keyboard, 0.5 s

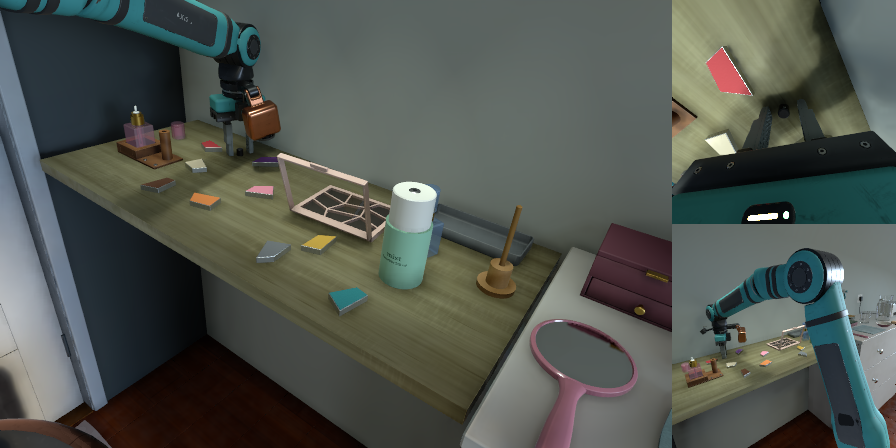R -192 393 990, 0 100 0, 86 0 51, 36. Camera 409, 3 50 86, 100 -7 0

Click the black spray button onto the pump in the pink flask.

> x36
